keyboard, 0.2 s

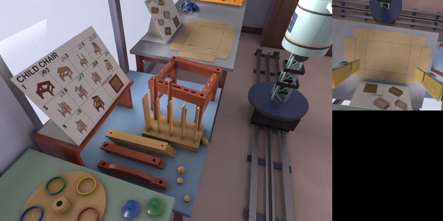R 314 371 1496, 0 100 0, -33 0 -94, 176. Base. Camera 819, 0 70 72, 100 0 0

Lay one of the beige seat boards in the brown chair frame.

B 0 15 0.0
